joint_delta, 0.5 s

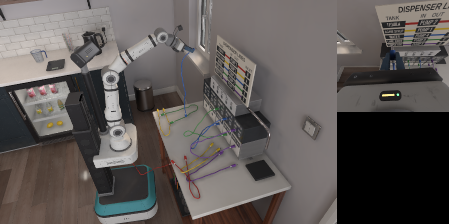R joints -10 0 66 3 58 -3, 596 108 1374, 80 20 -56, 23 -97 -1, 15. Torso joints 347. Base. Camera 334 -1244 1997, 6 78 -63, 99 -12 -6

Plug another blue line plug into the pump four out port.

R600447678560439417486 B500500500
